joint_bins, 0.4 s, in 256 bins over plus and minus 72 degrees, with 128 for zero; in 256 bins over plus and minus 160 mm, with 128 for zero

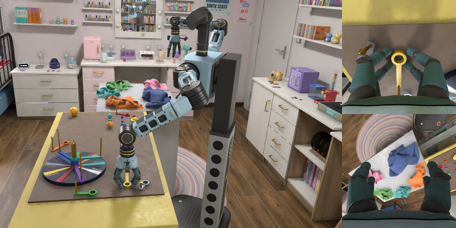R joints 14 130 -8 102 -50 90 94, 354 -442 371, 0 0 -100, 0 100 0, 112, tips 19 -66 131, 19 66 131, -19 66 131, -19 -66 131. L joints 83 123 -114 95 -89 60 0, 154 637 23, -1 0 -100, 88 47 0, 29, tips 19 23 131, 19 -22 131, -19 -22 131, -19 22 131. Torso joints 726. Base. Camera -363 1636 766, 30 -88 -36, -94 -34 5

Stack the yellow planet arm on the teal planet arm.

128 128 128 128 128 128 128 255 128 128 128 128 128 128 128 128 128 128 128 128 128 128 128 128 128 128 128 40 128 124 128 128 133 128 128 132 128 128 125 129 128 128 128 128
